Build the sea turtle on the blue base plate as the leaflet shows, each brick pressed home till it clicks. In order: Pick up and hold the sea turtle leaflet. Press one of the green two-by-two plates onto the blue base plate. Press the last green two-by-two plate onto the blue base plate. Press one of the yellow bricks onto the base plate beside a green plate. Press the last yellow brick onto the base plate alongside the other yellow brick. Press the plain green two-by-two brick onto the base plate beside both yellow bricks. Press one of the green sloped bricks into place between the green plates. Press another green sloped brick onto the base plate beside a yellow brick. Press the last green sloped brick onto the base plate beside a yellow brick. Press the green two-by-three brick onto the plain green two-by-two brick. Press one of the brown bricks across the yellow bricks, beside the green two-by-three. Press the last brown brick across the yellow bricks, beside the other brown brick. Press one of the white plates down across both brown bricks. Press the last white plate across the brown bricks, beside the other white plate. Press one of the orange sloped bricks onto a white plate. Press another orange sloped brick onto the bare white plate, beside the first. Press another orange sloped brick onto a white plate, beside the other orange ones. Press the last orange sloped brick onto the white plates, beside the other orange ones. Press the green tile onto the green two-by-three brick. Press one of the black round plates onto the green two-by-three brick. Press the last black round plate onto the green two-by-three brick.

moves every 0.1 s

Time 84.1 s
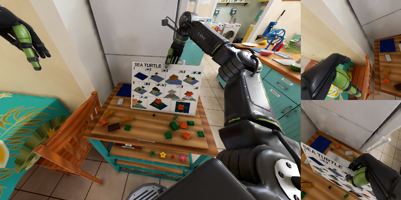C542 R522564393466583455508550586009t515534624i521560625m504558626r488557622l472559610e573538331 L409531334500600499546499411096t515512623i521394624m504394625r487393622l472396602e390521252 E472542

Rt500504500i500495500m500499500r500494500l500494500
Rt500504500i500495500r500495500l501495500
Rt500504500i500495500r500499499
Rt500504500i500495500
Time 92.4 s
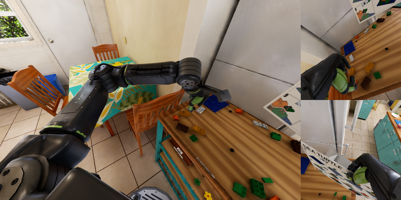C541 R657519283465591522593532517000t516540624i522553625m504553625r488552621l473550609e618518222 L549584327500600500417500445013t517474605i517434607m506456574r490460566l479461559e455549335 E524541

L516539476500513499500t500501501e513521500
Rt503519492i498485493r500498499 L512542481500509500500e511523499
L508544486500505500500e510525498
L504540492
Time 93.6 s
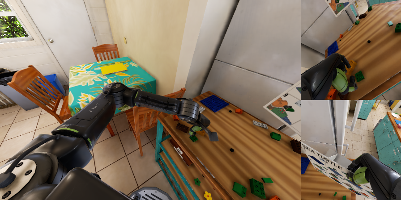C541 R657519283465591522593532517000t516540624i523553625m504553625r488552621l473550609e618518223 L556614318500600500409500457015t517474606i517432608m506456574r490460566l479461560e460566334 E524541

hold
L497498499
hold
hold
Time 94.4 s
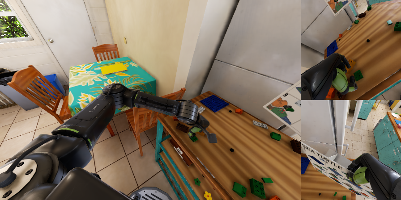C541 R657519283465591522593532517000t516540624i523553625m504553625r488552621l473550609e618518223 L555616317500600500410500457015t517474606i517432608m506456574r490460566l479461560e459567333 E524541

L498520498
L499520499
L499516499e502507498
L499510499
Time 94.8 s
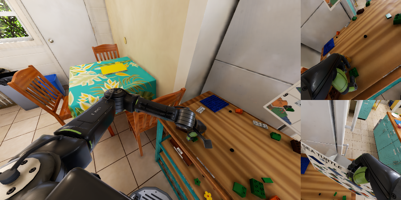C541 R657519284465591522593532517000t516540624i523553625m504553625r488552621l473550609e618518223 L555624317500600500409500458015t517474606i517432608m506456574r490460566l479461560e459572332 E524541

L499505500
L498502500
hold
hold
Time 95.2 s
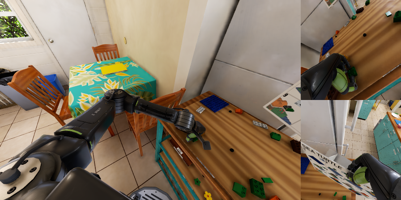C541 R657519284465591522593532517000t516540624i523553625m504553625r488552621l473550609e618518222 L555627317500600500409500457015t517474606i517432608m506456574r490460566l479461560e459573332 E524541

Rt501518493i497484493 L499499499
hold
hold
Rt503519492i499486493 Lt500495500i500505500
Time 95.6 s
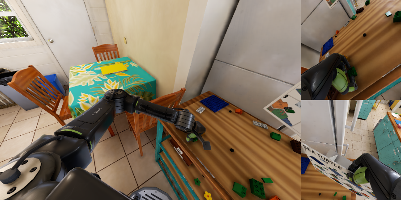C541 R657519284465591522593532517000t515540624i520553625m504553625r488552621l473550609e618518222 L555627316500600500410500457015t517474606i517432608m506456574r490460566l479461560e459573332 E524541

L499500499
Li501505500
L498501500t500498500i501506500
Lt500502499i500501499
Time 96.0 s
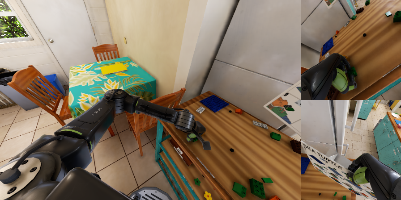C541 R657519284465591522593532517000t516540624i521553625m504553625r488552621l473550609e618518223 L555627317500600500409500458009t517471607i518437609m506456574r490460566l479461560e459573332 E524541

Lt500499498i500503498m500500499r500500499l500500499
L498501499t500497498i500504498m500500497r500500497l500500497
hold
Li501505498m500500497r500500497l501500497
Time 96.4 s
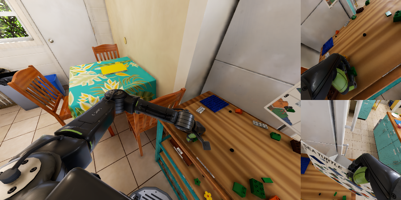C541 R657519284465591522593532517000t516540624i521553625m504553625r488552621l473550609e618518223 L555627317500600500409500457009t517471606i518437608m506456571r490460563l479461557e459573332 E524541

Lt500497498m500500497r500500497
Lm500500497l500500498
Lm500500497r500500497l500500498
L499499499
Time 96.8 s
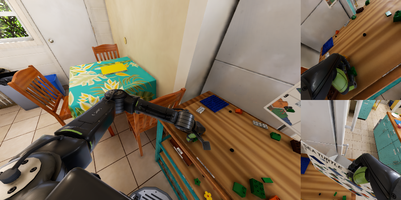C541 R657519284465591522593532517000t516540624i521553625m504553625r488552621l473550609e618518223 L555627317500600500409500457009t517471606i518437608m506456568r491460560l479461554e459573332 E524541

L499491499m500500497r500499497l500499498
L499481499
L498469500t500497499i501506499m500500497r499499498l500499498
L498461500t500498499i500504499m500499498r499499499l500499499
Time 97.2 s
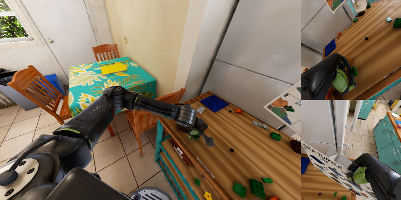C541 R657519284465591522593532517000t516540624i521553625m504553625r488552621l473550609e618518222 L554618316500600500410500457007t518470606i518438608m506456564r490459557l479459552e459569333 E524541

L498459499t500499499i500503499m500499500r499499500l500499500e501475504
L499462499m500500503r500499502l500500502e502476503
L499469500r500500502e501481502
L499477500m500501503r500500502
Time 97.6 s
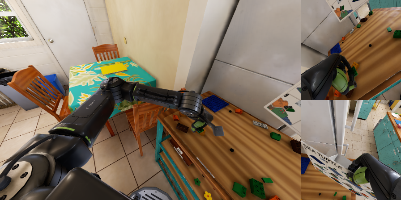C541 R657519283465591522593532517000t516540624i521553625m504553625r488552621l473550609e618518223 L555603317500600500410500457008t518470606i518438608m506456566r490458559l478459554e460560334 E524541

L498487499
hold
hold
L499499500
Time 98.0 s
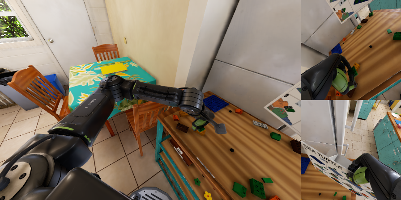C541 R657519284465591522593532517000t516540624i521553625m504553625r488552621l473550609e618518223 L554601316500600500410500457007t518470606i518438608m506457568r490458560l478459554e460558334 E524541

hold
B500501495
B500504487
Lr500500501l501501501 B501507478
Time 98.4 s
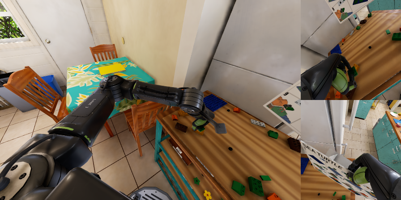C541 R657519284465591522593532517000t516540624i521553625m504553625r488552621l473550609e618518223 L554601316500600500410500457007t518470606i518438608m506457568r490458560l478459554e459558334 E524541

B501509470
B501511461
B502513453
B502515446
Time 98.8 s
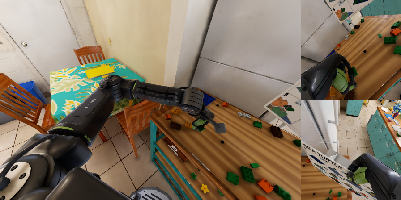C541 R657518284465591522593532517000t516540624i521553625m504553625r488552621l473550609e619518225 L555601317500600500410500457007t518470606i518438608m506457568r490458561l479460555e458558333 E524541

B502518439
B503519433
B503520428
B503522424
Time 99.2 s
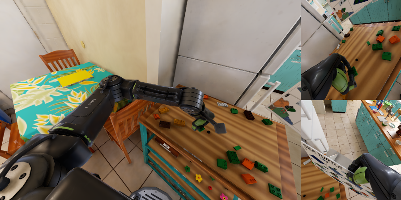C541 R657519284465591522593532517000t516540624i521553625m504553625r488552621l473550609e619518226 L554601317500600500410500457007t518470606i518438608m506457568r490458561l479460555e458558333 E524541

B503523421
B504523420
Rt502518493i499486495m500496498 L498499500500500499500 B504523419
B504523419
